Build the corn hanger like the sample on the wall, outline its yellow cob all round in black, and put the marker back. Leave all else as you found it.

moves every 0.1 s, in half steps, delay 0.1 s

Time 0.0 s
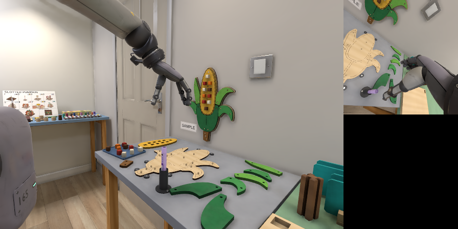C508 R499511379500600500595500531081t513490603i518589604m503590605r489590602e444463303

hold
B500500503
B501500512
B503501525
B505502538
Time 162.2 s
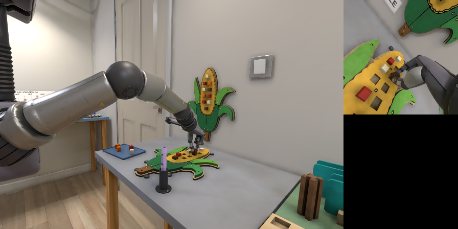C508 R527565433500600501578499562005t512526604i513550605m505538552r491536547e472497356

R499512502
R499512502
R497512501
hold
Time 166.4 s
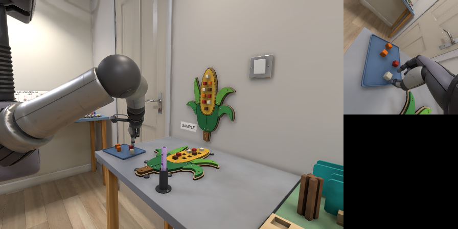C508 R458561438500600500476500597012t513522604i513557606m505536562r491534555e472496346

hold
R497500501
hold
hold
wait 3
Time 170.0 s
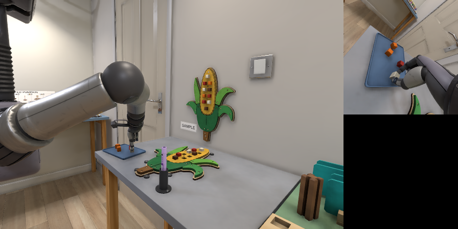C508 R457564438500600500472500596006t513526604i513550605m506538553r491536548e474499346

R575440481500544500500e486476455
R603460473500558500500e486480455
R619478468500570500500e485478462
R627488466498576499500e481472473
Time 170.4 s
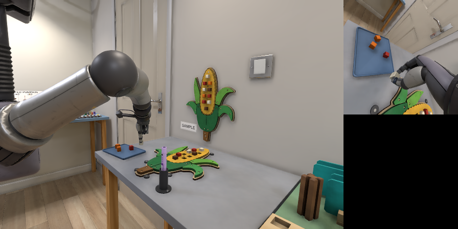C508 R470555435500600500497500600006t513526604i513550605m506538553r491536548e471495340

R628496464499580497500e479468488
R629502467499582497500
R629506467501580498500
R627512466501574498500
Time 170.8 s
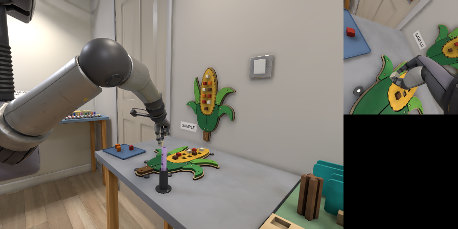C508 R493555428500600500543500590006t513526604i513550605m506538553r491536548e468490337

R614522468499564497500
R595534473499550497500e506506531
R562542484498534499500e509512528
R533544491500518500500
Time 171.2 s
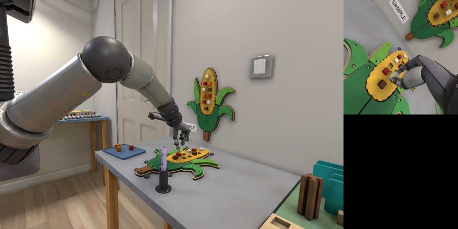C508 R512559423500600500573500569006t513526604i513550605m506538553r491536548e467488341

R511530497
hold
R497504501
hold
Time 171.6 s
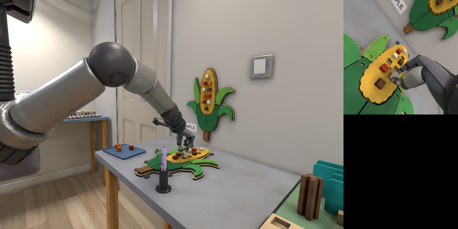C508 R515564422500600500576500565006t513526604i513550605m506538553r491536548e469490344

hold
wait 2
R499500502500502500500
R500502504502504501500
R500506504
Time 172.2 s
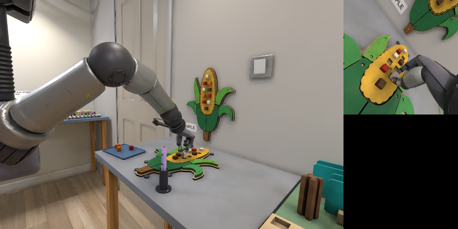C508 R514564422500600500576500565006t513526604i513550605m506538553r491536548e468490344

R501508503
R499512502
R499512502
R497512501
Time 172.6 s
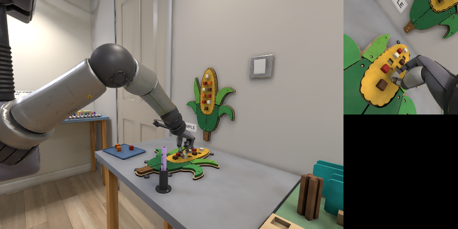C508 R515566423500600501577500564006t513526604i513550605m506538553r491536548e469490345

hold
hold
hold
Rt501513496i502488496r500501499
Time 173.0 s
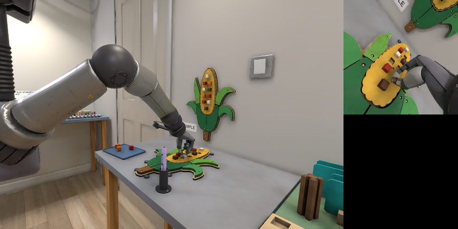C508 R515568423500600501577500564006t513526604i513550605m506538553r491536547e469491346

Rt501506499i501495499r500500499
Rt500499500i500501500r500499500
Rt500498500i500501500r500499501
Rt500497500i500502500r500500501
Rt500497500i500503500
hold
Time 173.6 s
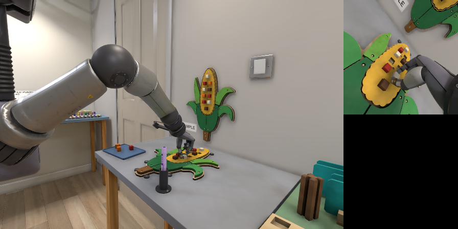C508 R515568423500600501577500564010t512523604i513553606m506538553r491535548e469491346

R497496501t501500500i499503500m500499503r500499503
Rt500501500m500499506r500499504
Rr500499505
Rr500499504
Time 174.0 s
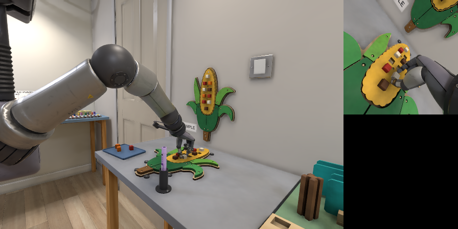C508 R515567423500600501577500564012t513522604i512556606m506536557r491535551e469491346

Rm500500502r500499503
Rm500500502
hold
Rm500500502r500500501
R497492501
R497474501m500500502
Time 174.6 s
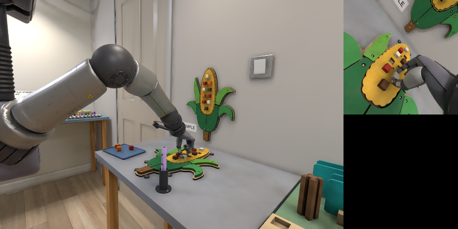C508 R515567423500600501577500564011t513523604i512556606m506536561r491533555e469491346

R486454504500502500500
R461440512500504500500
R427442523500506500500
R397456532500508500500e455448518
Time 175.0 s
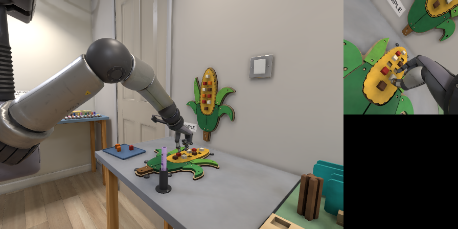C508 R511560424500600501578500563011t513523604i512556606m506536562r491533555e467488345

R378474537500510500500e448448531
R370486539498512499500e444450542
R367492540498512499500e441452552
R366494542498512499500e438458557
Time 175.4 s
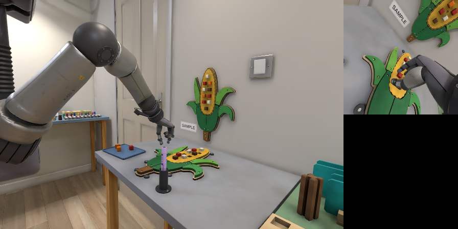C508 R491556430500600501582500558011t513523604i512556606m506536562r491533555e459479349

R366500542500512500500e436464560
R366504542500514500500e434472564
R367508540499514502500
R367510540499512502500
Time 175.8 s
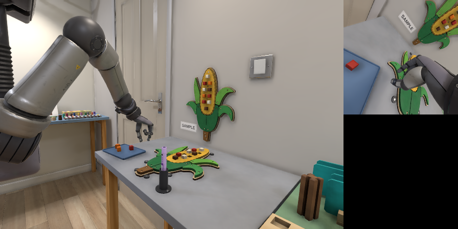C508 R469556438501600500586499551011t513523604i512556606m506536562r491533555e448472359

R370514539499510502500
R378518537500508500500
R397522532500508500500e447504557
R427528523
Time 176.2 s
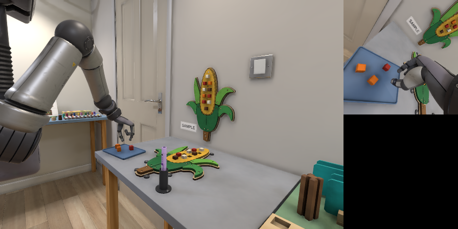C508 R447558444500600500589500546011t513523604i512556606m506536562r491533555e435470371

R455530514
R480522507
hold
hold
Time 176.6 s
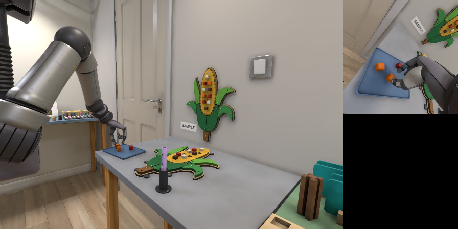C508 R440563447500600500590500544011t513523604i512556606m506536562r491533555e430471378

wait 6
R500500500
hold
hold
R501512498500502500500
R501522498500504500500
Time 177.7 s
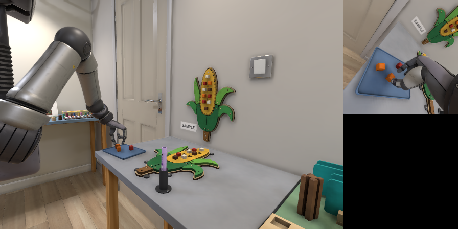C508 R440563447500600500590500545011t513523604i512556606m506536562r491533555e430472378

R501528498
R498526499
R498518499
hold
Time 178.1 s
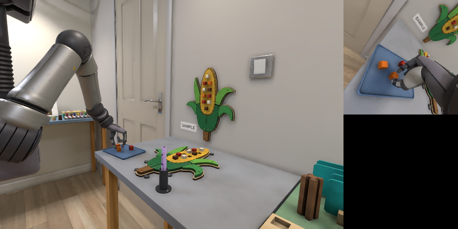C508 R440567447500600500590500543011t513523604i512556606m506536562r491533555e429473381

hold
hold
Rt500504500i501494500
Rt500505500i501493500
Ri501493500
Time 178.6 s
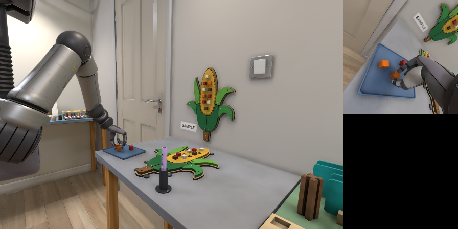C508 R440568447500600500590500543008t513524604i513554606m506536562r491533555e429473382

Rt500501500i500497499
Rt501506498i501492497m500500499r500500499
Rt501512496i502488495m500500497r500500497
Rt501515495i502486495
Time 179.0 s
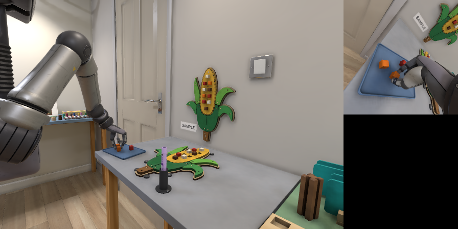C508 R440568447500600500590500543006t513525605i513550605m506536562r491533555e429473381

Rm500500497r500500498
Rm500500497r500500498
Rr500500498
Rt502514496m500500497r500500498
Rr500501498
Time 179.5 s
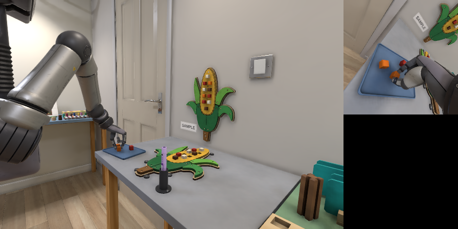C508 R440568447500600500590500543005t512526604i513550605m506537558r491534551e429473382

hold
R499490502m500500498r500501498
R499474502
R509454500500506500500
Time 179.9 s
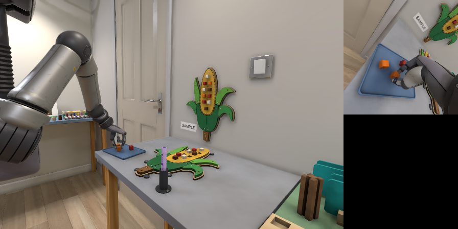C508 R440568447500600500590500543005t513526604i513551605m506537555r491535549e429473381

R525436496500514500500m500501498r500501499e520486465
R552436490500526500500e527490465
R582448484500536500500e532496472
R607466482500548500500e530506487
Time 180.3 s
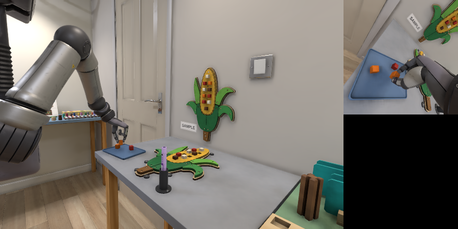C508 R444559446500600500593500537005t513526604i513551605m506537553r491536548e431471376

R621480481500556500500e531514502
R624488480500562500500e532520513
R625494479498566499500e532526520
R625496479498570499500e534534529
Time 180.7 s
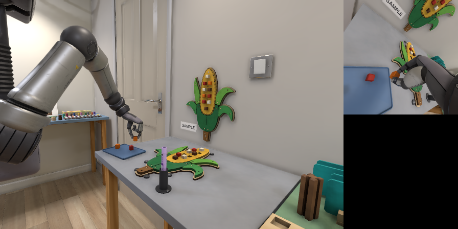C508 R463554443500600500600500507005t513526604i513551605m506538553r491536548e437473375

R625500479499572497500e539542533
R625504479501572498500
R625508479501568498500
R622510479501564498500
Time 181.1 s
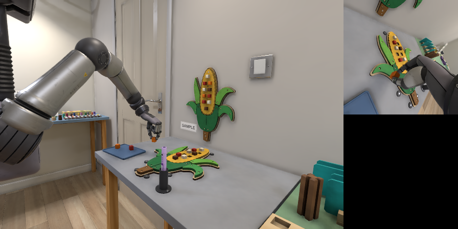C508 R485554439500600500594500465005t513526604i513551605m506538553r491536548e444479380

R622512479499560497500
R612520481498552499500
R599530483498542499500
R571538487501530498500
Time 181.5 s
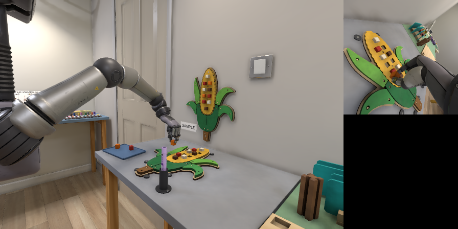C508 R506557435500600500575500434005t513526604i513551605m506538553r491536548e452492387

R541540493501518498500
R515534497
hold
R500506500
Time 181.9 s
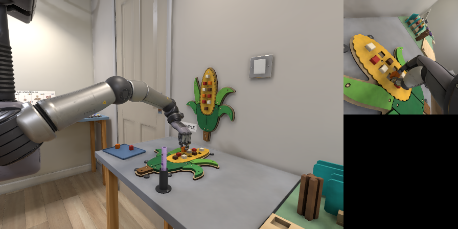C508 R515564434499600500565500424005t513526604i513551605m506538553r491536548e456503391

R498500499501500498500
hold
hold
hold
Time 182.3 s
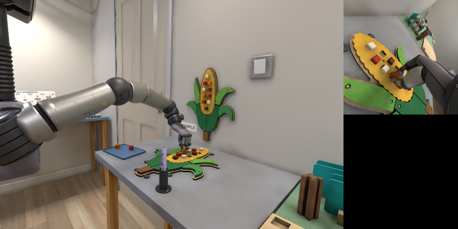C508 R515565433500600500565500424005t513526604i513551605m506538553r491536548e456504391

hold
hold
hold
R497496501
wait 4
R497500501499502502500
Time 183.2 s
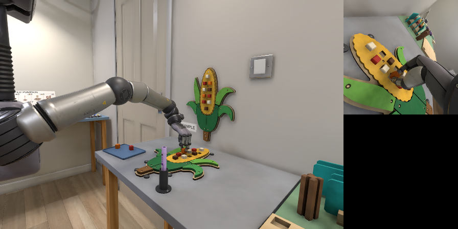C508 R515564434500600500565500424005t513526604i513551605m506538553r491536548e456504391

R497502501496502502500
R497508501
R498510499
R498512499500502500500
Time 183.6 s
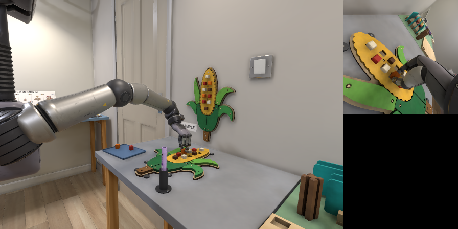C508 R515565434499600499564500423005t513526604i513551605m506538553r491536548e457505392

R498512499
R497510501
hold
hold
